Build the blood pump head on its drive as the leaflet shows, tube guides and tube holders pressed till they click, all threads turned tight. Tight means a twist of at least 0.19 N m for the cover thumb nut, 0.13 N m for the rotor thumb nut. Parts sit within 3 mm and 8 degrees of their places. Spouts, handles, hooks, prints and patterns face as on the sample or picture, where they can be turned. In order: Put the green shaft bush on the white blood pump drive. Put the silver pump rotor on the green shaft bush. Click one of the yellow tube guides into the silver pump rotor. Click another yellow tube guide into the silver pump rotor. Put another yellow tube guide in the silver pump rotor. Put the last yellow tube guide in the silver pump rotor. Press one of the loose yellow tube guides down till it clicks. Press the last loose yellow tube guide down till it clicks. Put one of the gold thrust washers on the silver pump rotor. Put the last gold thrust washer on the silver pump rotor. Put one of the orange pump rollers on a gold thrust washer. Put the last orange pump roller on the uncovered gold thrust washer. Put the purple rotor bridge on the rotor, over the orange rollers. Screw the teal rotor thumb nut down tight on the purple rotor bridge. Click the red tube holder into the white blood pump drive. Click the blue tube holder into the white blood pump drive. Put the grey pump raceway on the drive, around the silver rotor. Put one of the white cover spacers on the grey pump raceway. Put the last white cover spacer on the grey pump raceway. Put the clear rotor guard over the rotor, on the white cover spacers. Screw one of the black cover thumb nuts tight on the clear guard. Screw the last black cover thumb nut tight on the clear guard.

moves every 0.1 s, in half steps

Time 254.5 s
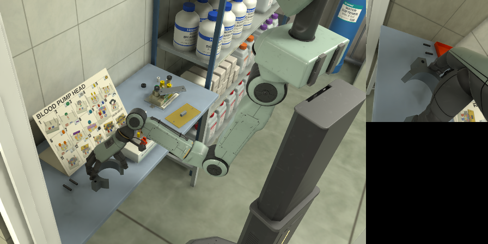C543 R452781480500600500409500458115t520486647i528625649m506622650r484618645e556750472

R520414564
R522420573
R526430579500500500500
R528438586
R528444591
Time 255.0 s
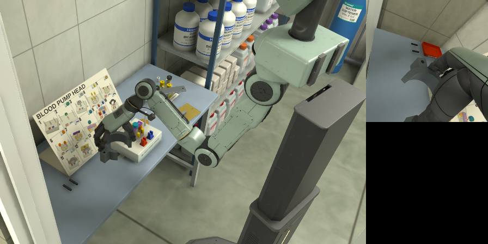C543 R459761501499600500409499458115t520485647i528625649m506621650r484618645e549747481

R528452594
R530460598500498500500
R532468599
R533478601
R532492599
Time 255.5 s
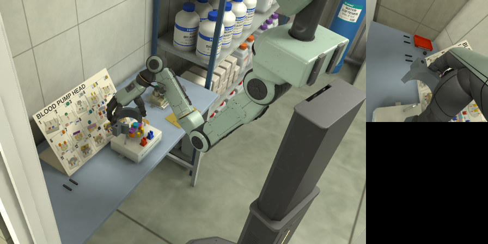C543 R466752525499600499410498457115t520485647i528625649m506621650r484618645e545742496

R528510591
R525528576
R516540547
R507542519
R503526503
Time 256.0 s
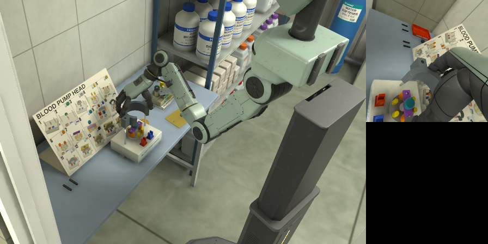C543 R473760545499600498410499457115t520485646i528625649m506621650r484618645e547740503

hold
hold
Rt498520503i498482504
R500498500
R498502499503500500500
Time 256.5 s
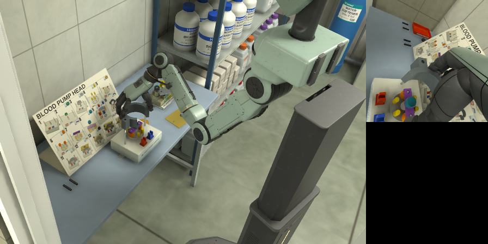C543 R473761545499600499410499457115t520486647i527624649m506621650r484618645e548740502

R500508497506500499500
R500510497
R500506500
R500502500
hold
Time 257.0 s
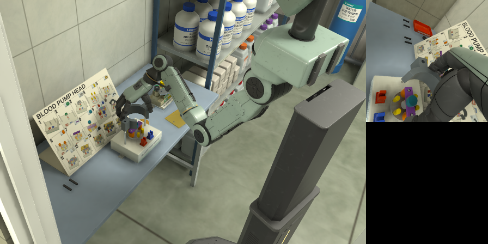C543 R473764545500600502410500457115t520486647i527624649m506621650r484618645e548741501

R501498498
R501498498
Rt497519503i500483504
hold
R500500500
R500504500
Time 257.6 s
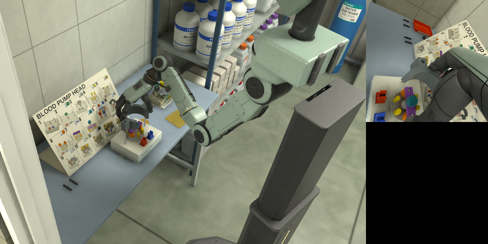C543 R473764545500600502410500457115t519486647i528624649m506622650r484618645e548741501

R501508498
R501510498
R500510500
R502510501
R502508501500500500500t498518503
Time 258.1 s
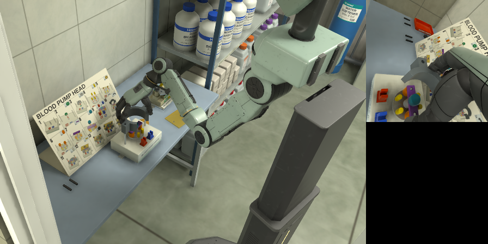C543 R473768545500600501410500457115t519486647i528624649m506622650r484618645e549742500

R501506498
R501504498
hold
hold
R502500501
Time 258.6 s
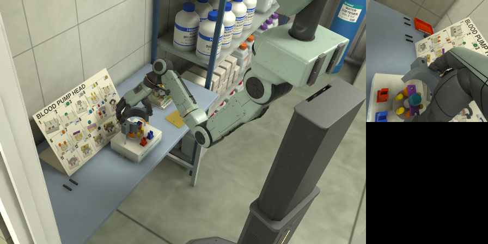C543 R473768545499600501410500457115t519486647i527624649m506622650r484618645e549742500

R502500504
R499500502
R496500499
R497498495
R501498493
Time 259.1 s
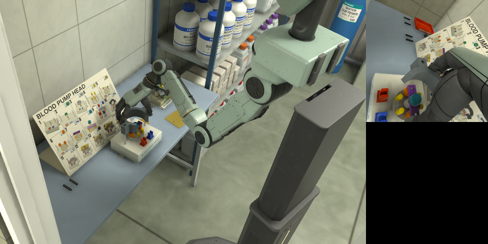C543 R473769545500600501410500457115t519485646i528624649m506621650r484618645e549742500

R504496495t499517503
R506496499
hold
R500498503
hold
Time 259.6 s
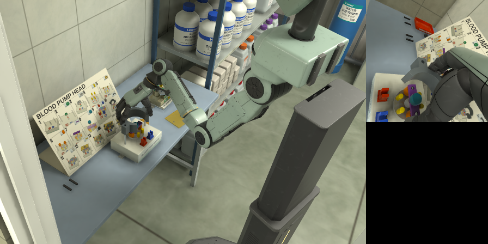C543 R473769545500600501410500457115t519485646i528624649m506621650r484618645e549742499

R500496500
hold
hold
R501508498
R501518498
R500528500
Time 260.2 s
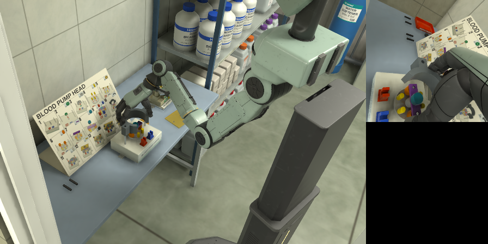C543 R473771545500600501410500457115t519485647i528624649m506621650r484618645e550742499

R500534500
R501536498
R501534498
R501528498
R500522500
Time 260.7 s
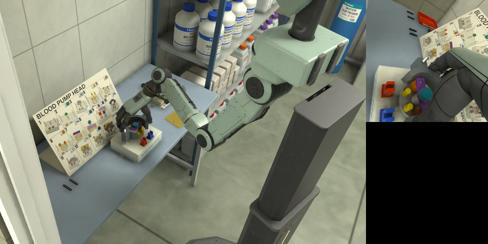C543 R473781545500600501410500457115t519485647i528624649m506621650r484618645e551743497

R502518501
R503514500
R501510498i499482504m500486501
R500508500
R500508500
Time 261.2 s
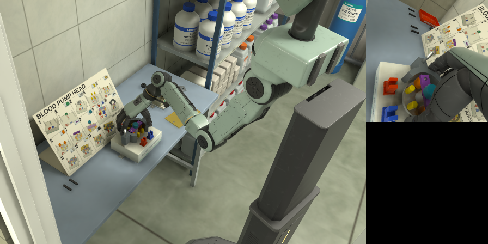C543 R473785545500600501410500457115t519485646i528624650m506621650r484618645e552744496

R500506500
R501502498
hold
hold
hold
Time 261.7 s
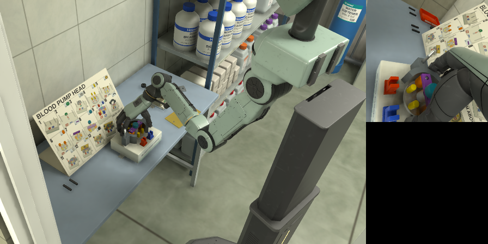C543 R473787545500600501410500457115t519485646i527624650m506621650r484618645e552744496

R500502500t499509502i499491503m500493501
Rt500501500i500499500m500499500
Rt500499500i500501500m500501500r500501500
R502498501
Ri500501500m500501500r500502500
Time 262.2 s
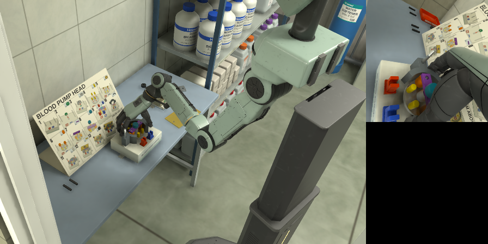C543 R473787545500600501410501457115t520483646i528626649m505623650r484618645e552744496

R500496500t500500501m500501500r500502500
Rt500496499i500504498m500505499r500506500
R500494500t500494497i500508495m500509496r500512497
R502480501t500493496i500513492m500510495r500513495
R503464505500502500500t500497498i500514492m500506497
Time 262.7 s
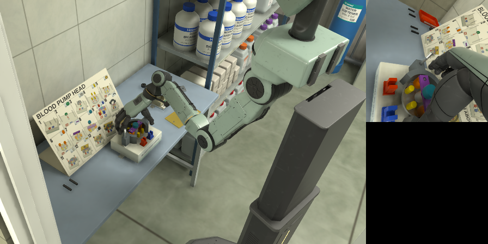C543 R473783545500600502410500457115t520476643i527635645m505633646r484632642e552744496

R508444515500510500500t500501499i500505496
R515428526500518500500i500496501
R519420534498524499500i500494503
R520418538498526499500t500501500
R522418539500528500500
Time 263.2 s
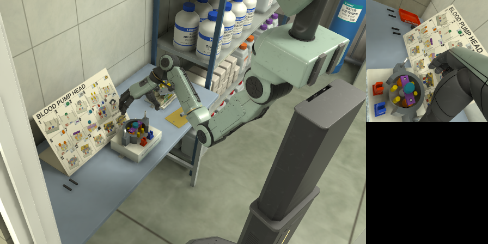C543 R478762553500600501403500476115t520479642i527633644m505634646r484634641e551742501

R522416539500528500500
R522416539498526499500
R521418541498526499500
R521422541500526500500
R519426537500524500500
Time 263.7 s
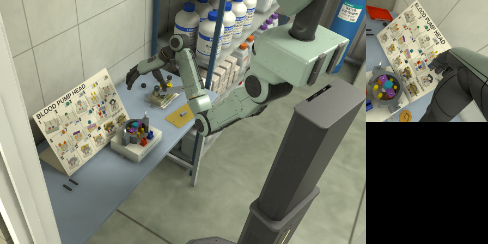C543 R484739564500600501400500502115t520479642i528633644m505634646r484634641e549737510

R515440528500516500500
R510458519501508498500
R505480509
hold
R500500500
hold
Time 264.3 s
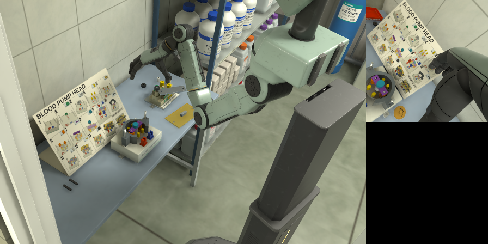C543 R486732568500600501400500508115t520479642i528633644m505634646r484634641e548733516

hold
Rt500501501i499499501m500492500r500498501
Rt500503503i496496503m500461496r499479502
Rt500506504i494494503m501434476r500433487
Rt500508504i494493503m502434452r502422457
Rm502461455r503445440
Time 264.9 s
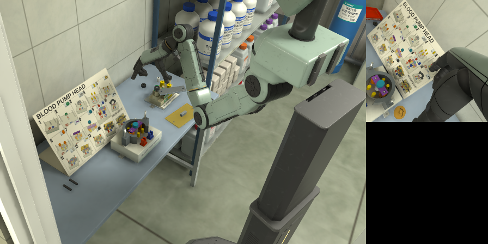C543 R486732568500600501400500508102t519483646i523629647m506578631r483584636e548733516

Rt500503501r503481455
Rm501497492r501497480
Rm500499493r500500494
Rr500500498
B506500500
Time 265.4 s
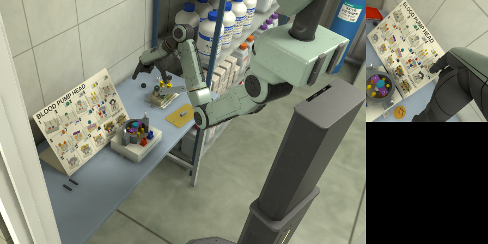C543 R486732568500600501400500508083t519487647i520626648m508553590r486548580e548733516

B517500500
B530500500
B540500501
B548500501
B551500501
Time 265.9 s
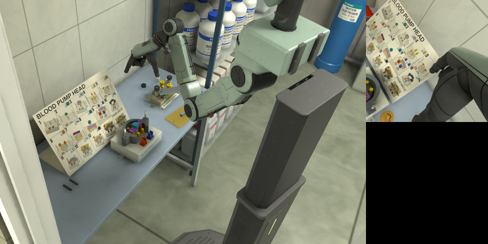C543 R474732581500600502400500508083t519487647i520626648m508552589r487548580e536733529

B551500501
B548500501
B541500500
B531500500
B519500500
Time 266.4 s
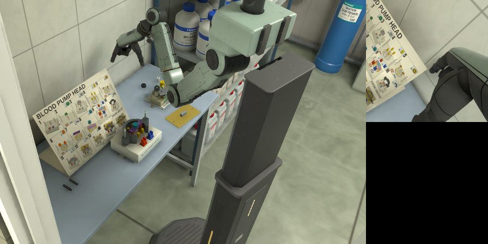C543 R457732600501600501400501508083t519487647i520626648m508552589r487548580e519733547

B507500500
hold
hold
hold
hold
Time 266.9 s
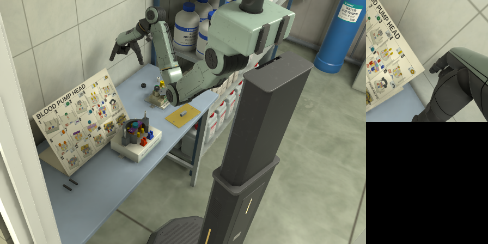C543 R457731600500600502400500508083t519487647i520626648m508552589r487548580e518733549

hold
hold
hold
R511510515500504500500t500506502i499494502
R519526537500508500500t500509502i499490502
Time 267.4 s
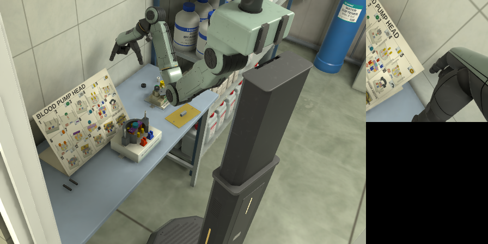C543 R457732602500600502400500509081t519488648i520624649m508552589r487548580e519733549

R526538550500520500500t500512501i500488501
R531540557500530500500t500511500i500489500
R531540557500534500500t500509499i500490499
R530542554502536501500t500509500i500490500
R530542554502538501500t500509500i500490500
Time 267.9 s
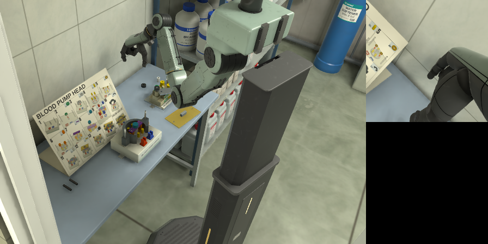C543 R465744617500600500406500535054t520505649i520605650m508552589r487548580e525736547

R529542556502538501500t500510500i500490500
R531542557501536498500t500510500i500489500
R529542556501536498500t500510500i500489500
R529542556503538500500t500510500i500489500
R530542554503538500500t500509500i501489500
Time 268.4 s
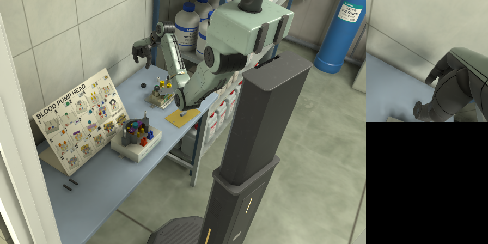C543 R473756632501600500424501566031t520521649i520588650m508552589r487548580e528738546

R529542553502536501500t500510500i500495500
R527544554502536501500t500509500i500495500
R529544556503536500500t500502499i500496499
R530544554503538500500t501508498i502487498m500500498r500500497
R529544553503538500500t500502500i500499500m500500501r499500500
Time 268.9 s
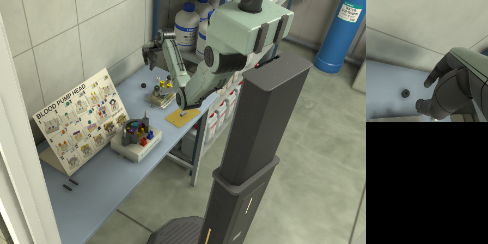C543 R482768648500600499452501588015t520531648i521578649m508552589r487548579e529737547

R527544554503536500500t500507499i500496499m501500500r500500499
R526546553503536500500t499497501i499505501m500500502r500500502
R527548552502538501500t499498501
R527548552502538501500r500500501
R526548550501536498500
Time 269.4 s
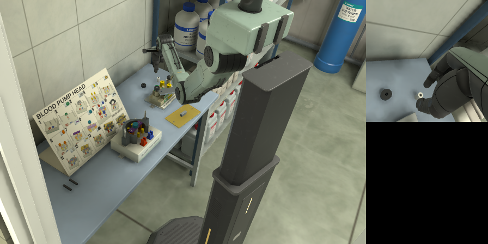C543 R490781662499600499485501599014t519532649i521579650m508552590r486548580e528733553

R524552549501534498500
R522556545503530500500
R517556533503520500500
R510548519503510500500
R504528508
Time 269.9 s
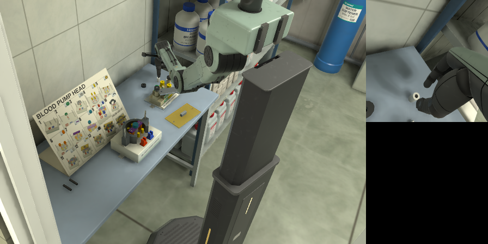C543 R495796672500600499507501600014t519532649i521579650m508552590r486548580e526726562

hold
hold
hold
R496510499
R494522498
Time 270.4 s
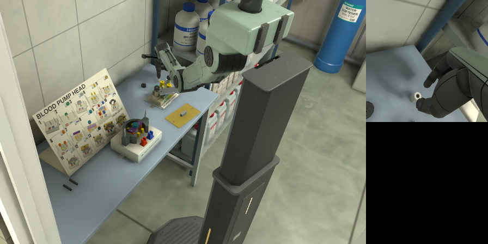C543 R495798673500600500508500600014t519532649i521579650m508552590r486548580e525726562

R496528499
R497526500
R498522499
R501518498
R500510500
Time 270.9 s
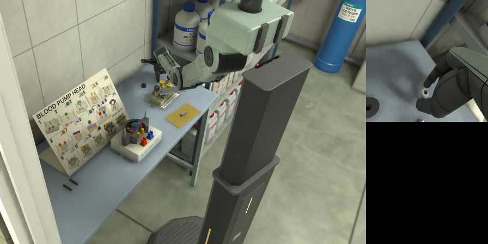C543 R494805672500600500508500600014t519532649i521579650m508552590r486548580e525724564

R500502500
hold
hold
Rt500504499i500499500
Rt500507499i500496500
Rt500506500
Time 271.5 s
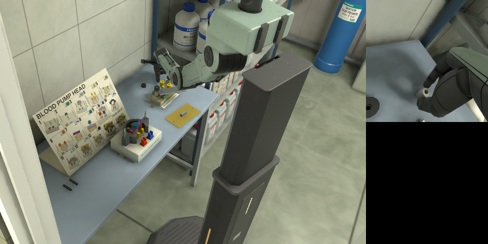C543 R494805672500600500508500600009t519537648i521577650m508552590r486548580e525724564

Ri500496500
Rt500503500i500496500
Rt500504500i500496500
Rt500505500i500495500
Rt501503499i501497499m500500499r500500499
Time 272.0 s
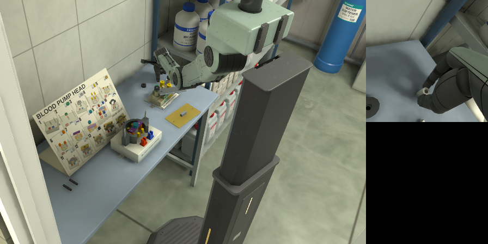C543 R494805672500600500508500600004t519540649i521574651m508552590r486548580e524724564

Rt501507497i501493497m500500497r500500497
Rt501511496i502489496m500499496r500500496
R500496500m500500496
R500478500m500500496r500500497
R500458497m500500496r500500497
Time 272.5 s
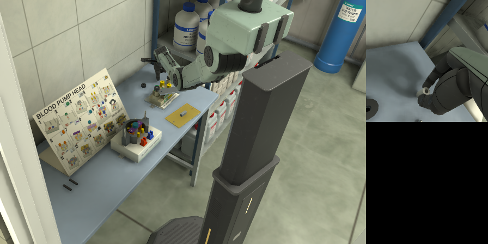C543 R494802672500600500508500600003t520541648i521572650m508552584r486548575e525725563

R499446486500492500500m500500496r500500497
R497442476500486500500m500500496r500501497
R497440469500482500500m500500496r500501497
R496442458500476500500
R495446446498472499500m500500497r500501497
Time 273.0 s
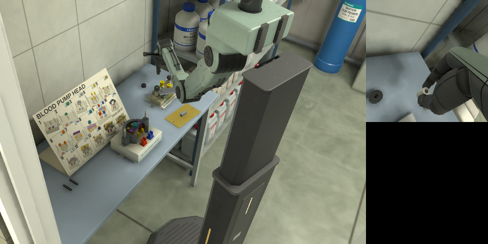C543 R493786664500600501491499600003t520541648i521572650m508552579r486549570e529733553

R493446437498468499500
R492448428500466500500m500501498r500501498
R492452423500464500500
R493456418499464502500m500502499r500501499
R491460417499464502500
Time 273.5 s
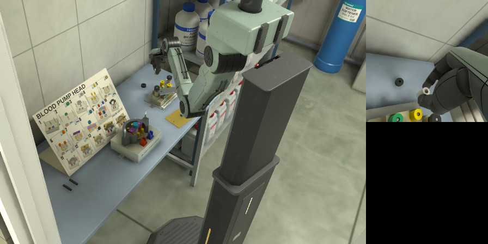C543 R491773645499600503462497593003t520541648i521572650m508554576r486551568e534742540

R491464417497464500500
R491468414497464500500
R490470413497466500500
R491472411497466500500
R491474411499464502500
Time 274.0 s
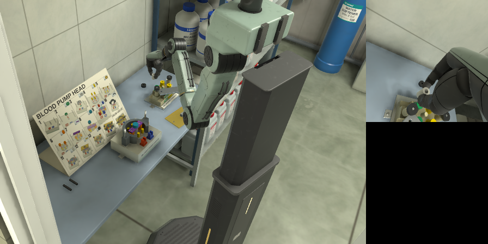C543 R488763618498600503431497573004t520541648i521572650m508554576r486551568e538747528

R491478411499464502500
R491482411497464500500
R489484410497464500500
R488484409497464500500
R488488409497464500500
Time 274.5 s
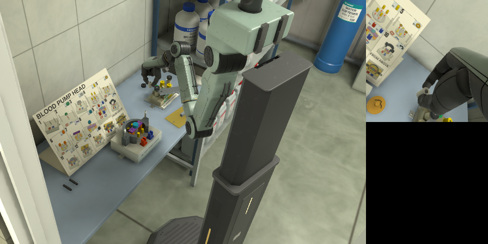C543 R486757593497600503411496545004t520541648i521572650m508555576r486551568e541750517

R491492409497464500500
R491496409496464502500
R489502410496466502500
R490512413499470502500
R490524421499478502500
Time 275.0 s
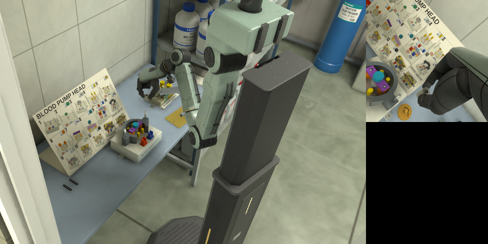C543 R483758568496600502401495516004t520541648i521572650m508555576r486551568e545752505

R493534447497488500500
R498536475
R501524493497498500500
hold
R499500502500500500500
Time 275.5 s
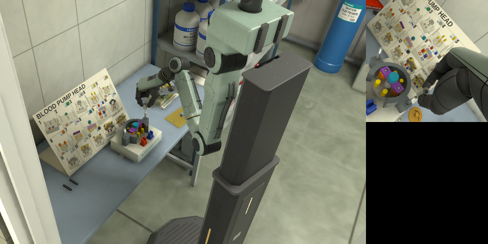C543 R482764563496600500401496512004t520541648i521572650m508555576r486551568e548752498

R500500500
hold
R503502497499500502500
R502504494
R503506497
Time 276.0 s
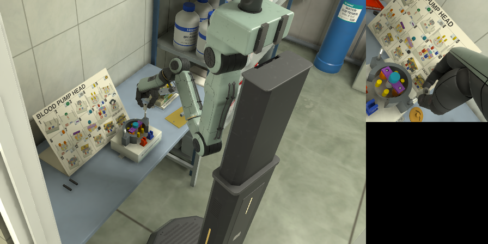C543 R483765562495600500401495512004t520541648i521572650m508555576r486551568e549752497

R501508498
R501510498
R500510500
R500510500
R500510500
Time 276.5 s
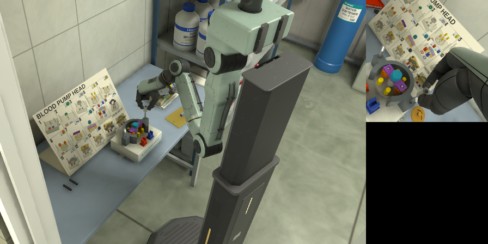C543 R483767562495600500401495512004t520541648i521572650m508555576r486551568e549752495

hold
hold
Rt502510497
hold
hold
R500504500
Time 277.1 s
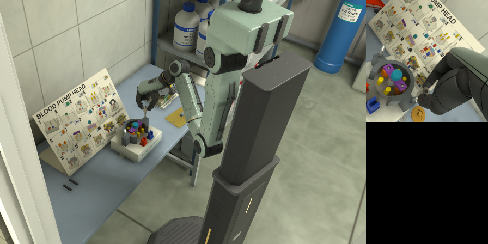C543 R483768562495600500401495512004t520541648i521573650m508555576r486551568e549752495

R500508500
R500512500
R500514500
R500514500
R500510500500500503500
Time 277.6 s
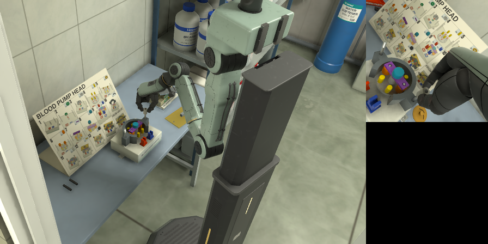C543 R483771562495600500401495512004t520541648i521573650m508555576r486551568e550752494

R498510499
R498510499500500500500
hold
hold
hold
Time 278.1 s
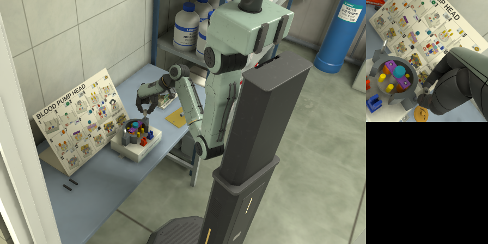C543 R483773562494600500401494512004t520541648i521572650m508555576r486551568e551752493

hold
R500508500
R500516500
R500518500
R500516500
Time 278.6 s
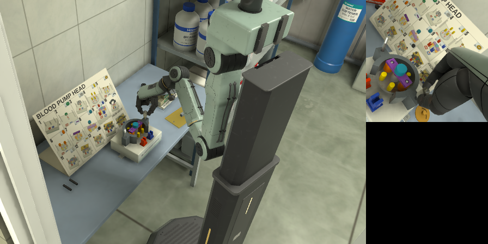C543 R483776562494600500401494512004t520541648i521572650m508555576r486551568e551752492

R500514500
R500510500
R500510500
R500510500
hold
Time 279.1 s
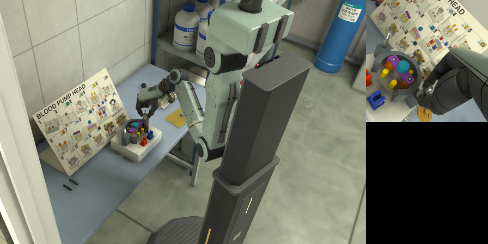C543 R483779562494600500401494512004t520541648i521572650m508555576r486551568e552752490

hold
hold
Rt500505499i500495499
R500502500t500499500i500499500
Ri500501500
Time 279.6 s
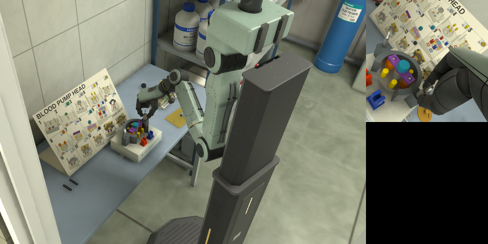C543 R483779562494600500401494512005t520540648i521573650m508555576r486551568e552752490

R500498500
Rt500499500i500501500
R500498500i500501500
R500498500t500496500i499503500
R500494500t500497500
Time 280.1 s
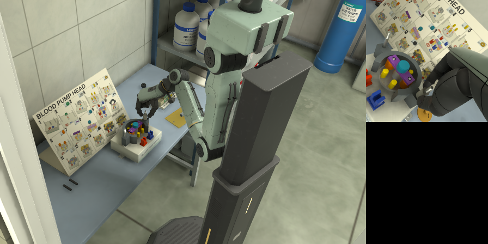C543 R483779562494600500401494512010t520537648i521576650m508555576r486551568e552752490

R500478503t500497500i500502500m500500502r500499504
R502462510t500498500i500501500m500498508r500499506
R510456535500502500500t500498500i500501500m500499505r500499506
R518460562500504500500m500499508r500499506
R526470584500506497500m500501505r500499506
